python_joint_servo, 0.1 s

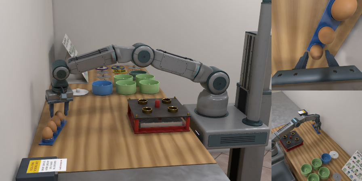R joints -4 64 3 40 -19 73 -98, 783 7 51, 8 -25 -96, 95 32 0, 52. Torso joints 458. Base. Camera 672 1470 609, -15 -94 -30, -99 15 2
arm.servo_j([-0.071, 1.124, 0.055, 0.703, -0.325, 1.267, -1.717])
arm.gripper.move(0.052)
torso.move(0.458)
base.move(0.000, 0.000, 0.000)

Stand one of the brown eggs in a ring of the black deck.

arm.servo_j([-0.071, 1.131, 0.053, 0.722, -0.327, 1.241, -1.710])
